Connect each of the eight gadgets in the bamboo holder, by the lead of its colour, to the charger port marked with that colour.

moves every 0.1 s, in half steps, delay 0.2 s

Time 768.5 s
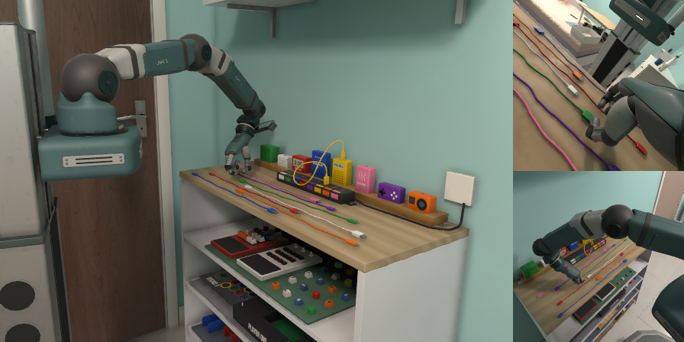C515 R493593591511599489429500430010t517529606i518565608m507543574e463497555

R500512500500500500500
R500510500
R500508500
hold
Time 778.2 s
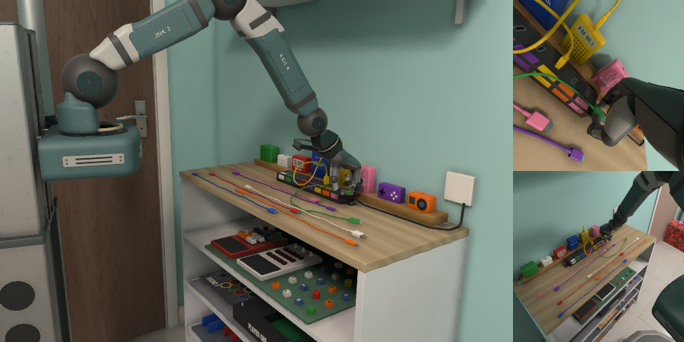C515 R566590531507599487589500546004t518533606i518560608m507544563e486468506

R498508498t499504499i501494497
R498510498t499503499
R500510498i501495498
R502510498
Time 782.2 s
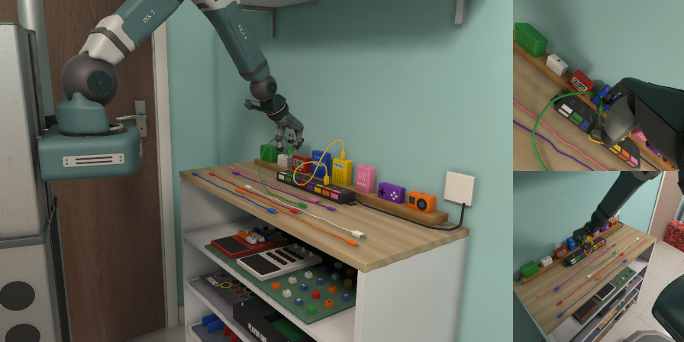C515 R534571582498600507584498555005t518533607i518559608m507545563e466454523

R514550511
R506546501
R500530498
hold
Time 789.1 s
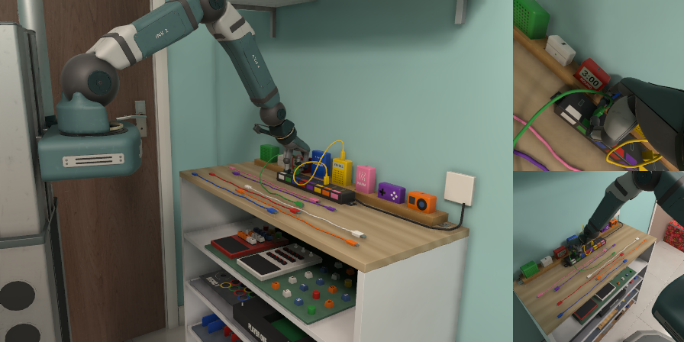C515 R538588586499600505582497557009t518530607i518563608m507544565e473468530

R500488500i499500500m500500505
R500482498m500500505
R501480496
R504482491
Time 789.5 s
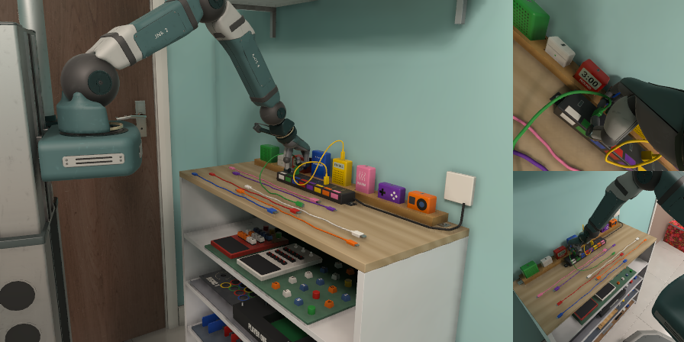C515 R538587586500600505582497557008t518530607i518563608m507544571e473466529

R508484481498500500500m499500501
R507486473498500500500
R502484468498502498500
R492480466m500500501
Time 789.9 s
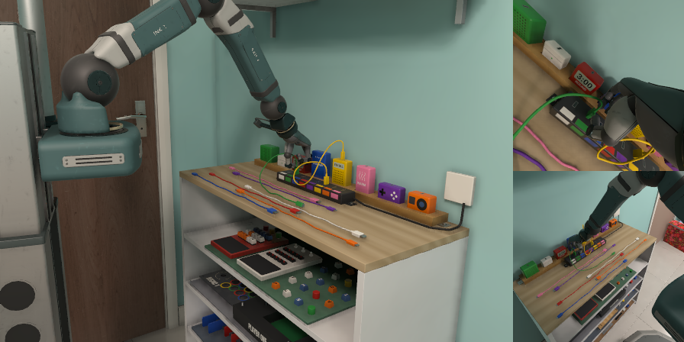C515 R539583584500600504582498557008t518530606i518563608m506543573e472463527

R481476464498500500500
R481480472
R491490486
hold
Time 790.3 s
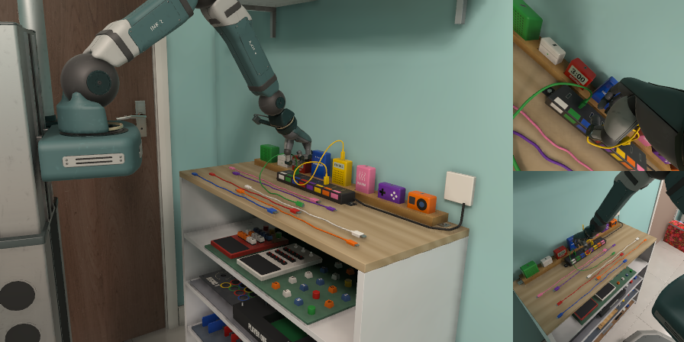C515 R536578576501600503583497556008t518531606i518563608m506543574e469457523

hold
R500500500500500500500
hold
hold
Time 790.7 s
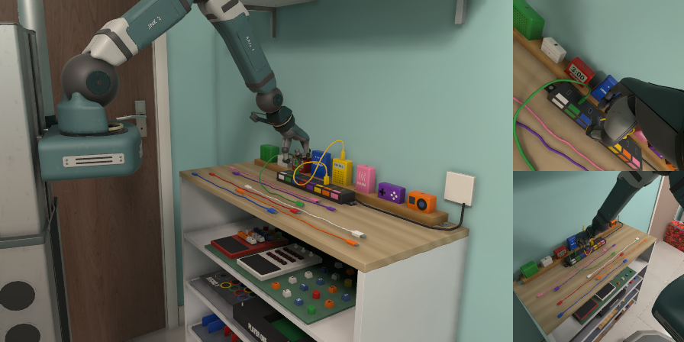C515 R536578575501600503583497556008t518531606i518564608m506543574e469457523

hold
hold
hold
hold
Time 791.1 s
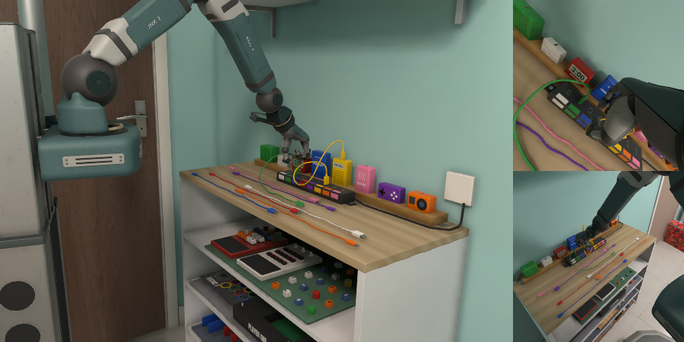C515 R536578575501600503583497556008t518531606i518564608m506543574e469457523

hold
hold
hold
hold
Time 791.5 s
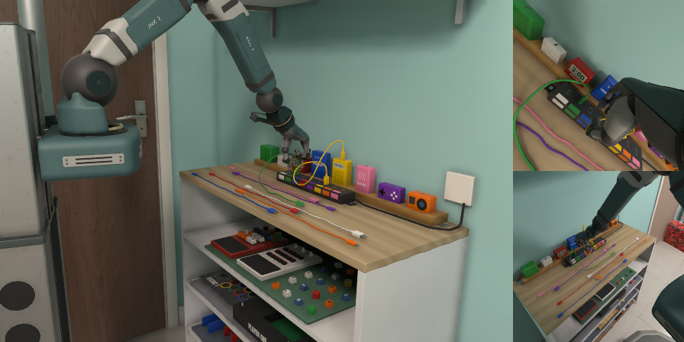C515 R536578575501600503583497556008t518531606i518564608m506543574e469457523

hold
hold
hold
hold
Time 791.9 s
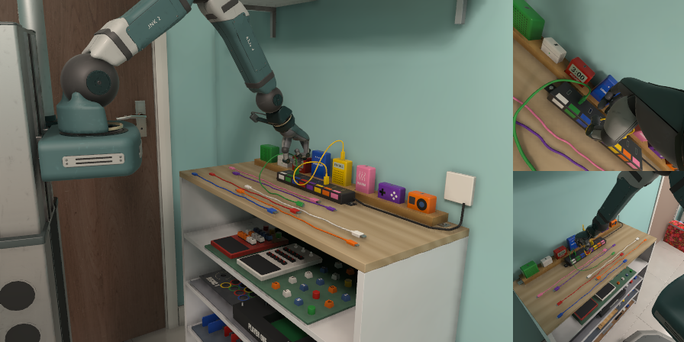C515 R536578575501600503583497556008t518531606i518564608m506543574e469457523

hold
hold
hold
hold
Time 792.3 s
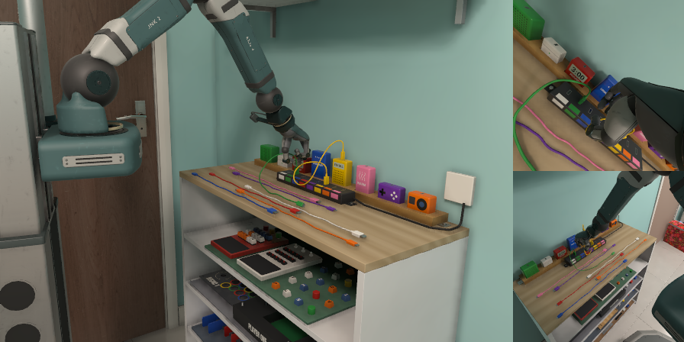C515 R536578575501600503583497556008t518531606i518564608m506543574e469457523

hold
hold
hold
hold
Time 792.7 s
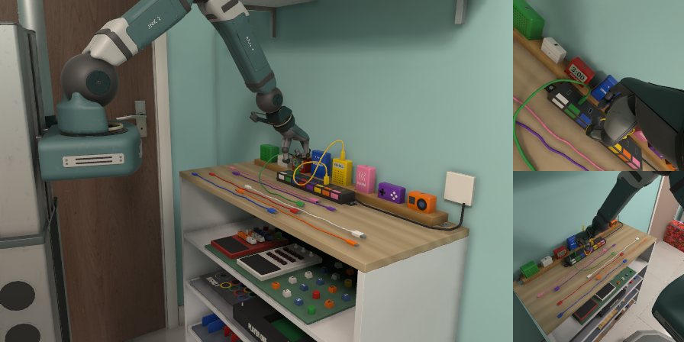C515 R536578575501600503583497556008t518531606i518564608m506543574e469457523

hold
hold
hold
hold
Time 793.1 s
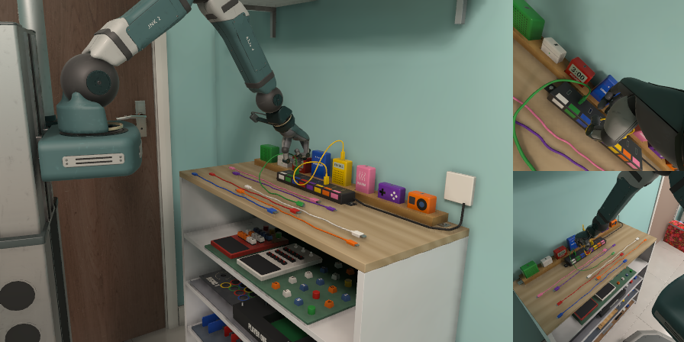C515 R536578575501600503583497556008t518531606i518564608m506543574e469457523

hold
hold
R470488474496494497500
R443478448493490495500
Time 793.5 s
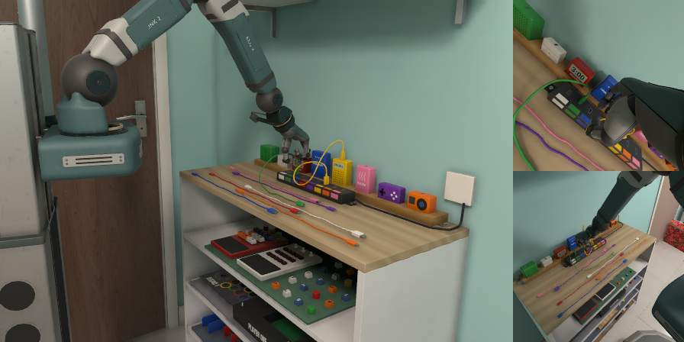C515 R536578575501600503583497556008t518531606i518564608m506543574e469457523

R439476427491490492500
R455482418489492494500
R484496413489498496500
R512504409489502494500
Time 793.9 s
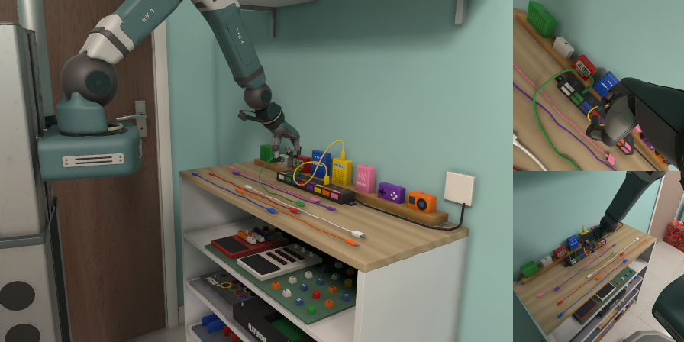C515 R525574564506600498579496561008t518531606i518564608m506543574e462447516

R530510408489506494500
R537512407489508496500
R538516410489506496500
R535522417489506496500
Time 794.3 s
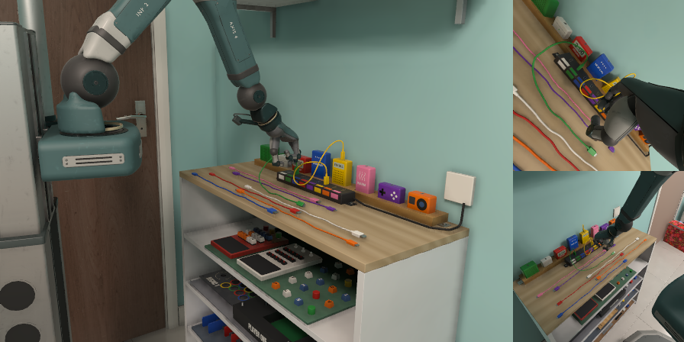C515 R528575544510599491580498560008t518531606i518564608m506543574e464446508

R527540436491502496500
R521552457491498496500
R512536478
R504512491
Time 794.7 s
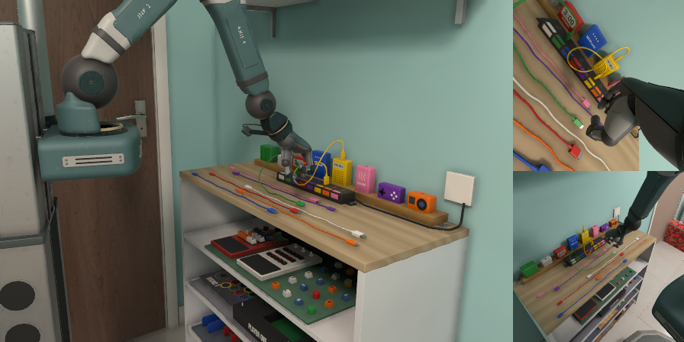C515 R534581529512598483581500558008t518531606i518564608m506543574e472451505

R499500496
hold
hold
hold
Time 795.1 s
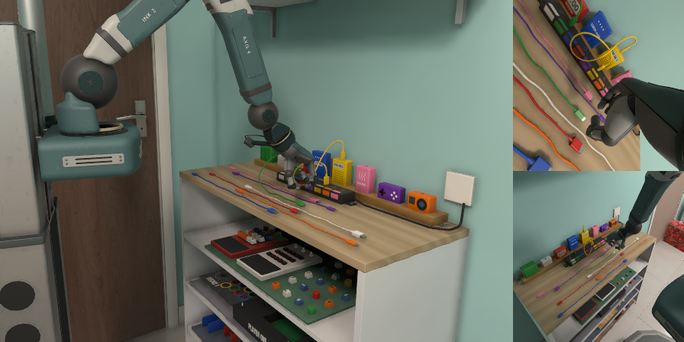C515 R535584527513597482581500559008t518531606i518564608m506543574e473452505

hold
hold
hold
hold
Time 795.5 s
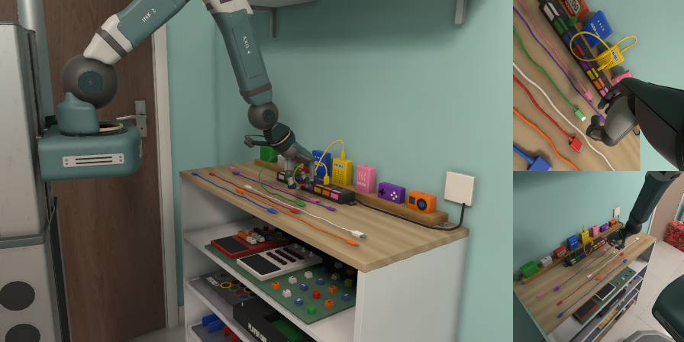C515 R536584527513597482581500559008t518531606i518564608m506543574e473452505

hold
hold
hold
hold
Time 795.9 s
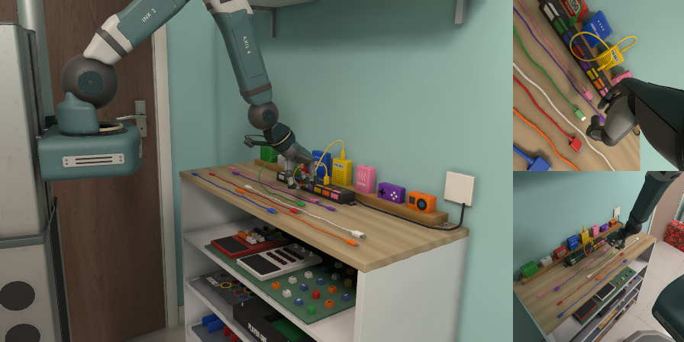C515 R536584527513597482581500559008t518531606i518564608m506543574e473452505

hold
hold
hold
hold
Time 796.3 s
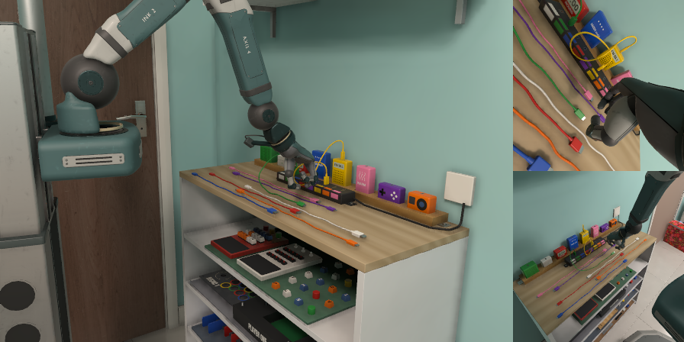C515 R536584527513597482581500559008t518531606i518564608m506543574e473452505

hold
hold
hold
hold
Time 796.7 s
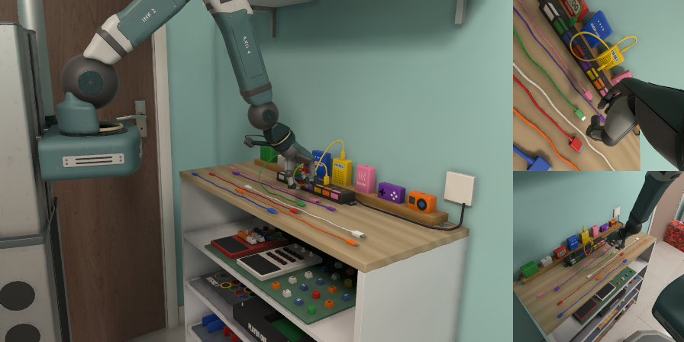C515 R536584527513597482581500559008t518531606i518564608m506543574e473452505

hold
hold
hold
hold
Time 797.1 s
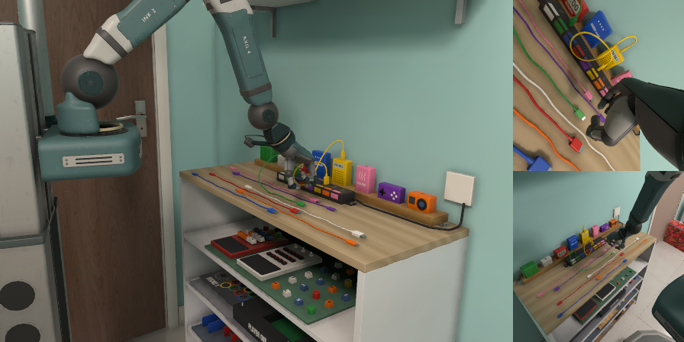C515 R536584527513597482581500559008t518531606i518564608m506543574e473452505

hold
hold
hold
hold
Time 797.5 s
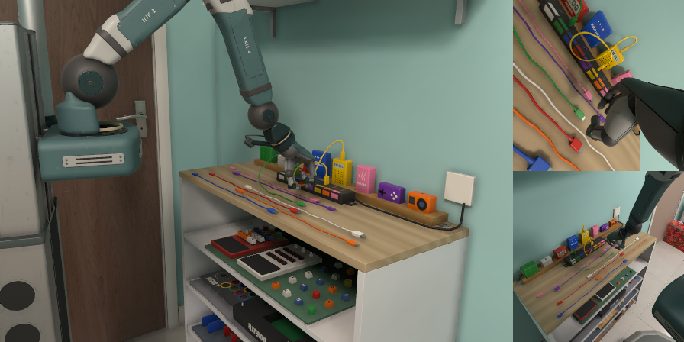C515 R536584527513597482581500559008t518531606i518564608m506543574e473452505

hold
hold
hold
hold
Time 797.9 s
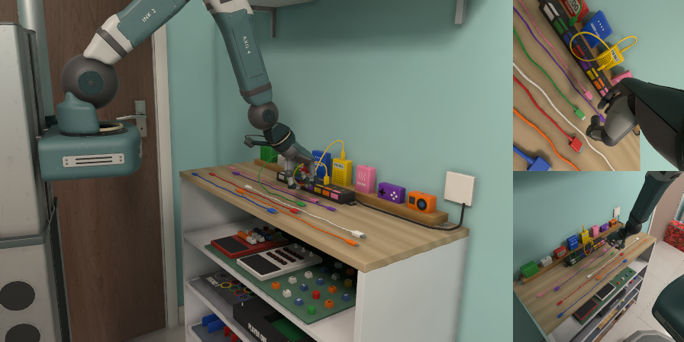C515 R536584527513597482581500559008t518531606i518564608m506543574e473452505

hold
R500504500500500498500
R499518504506502489500
R498532508514506478500
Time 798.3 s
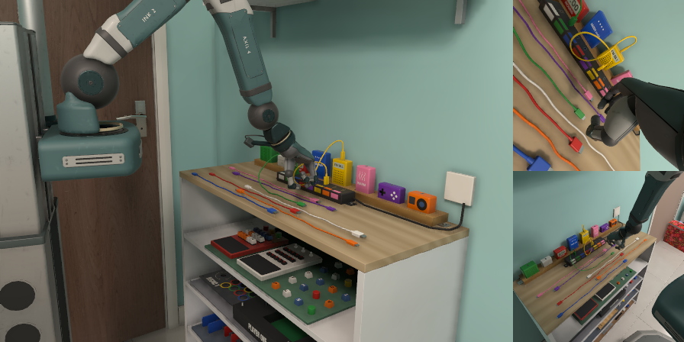C515 R536584527513597482581500559008t518531606i518564608m506543574e473452505

R498538508517508475500
R496538507517506477500
R497530506511504484500
R498524502506502491500
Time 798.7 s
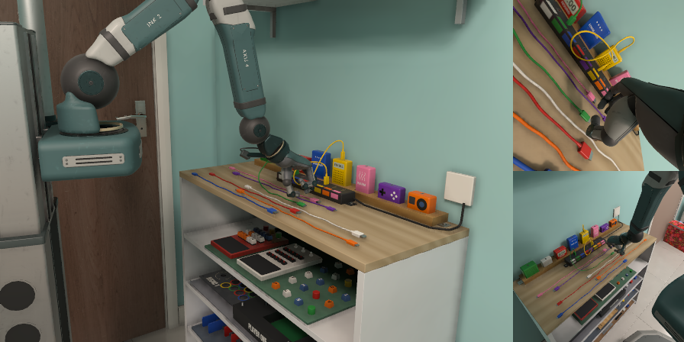C515 R536591529527596491582483555008t518531606i518564608m506543574e480461508

R500518500
R500514500
hold
R500504500
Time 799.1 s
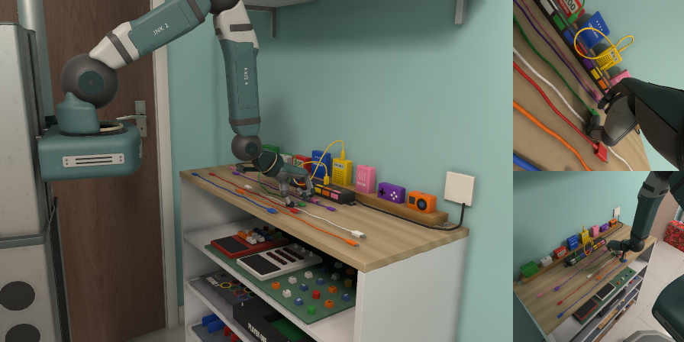C515 R536596530532594494581476553008t518531606i518564608m506543574e483465509

Rt500499501
hold
hold
hold
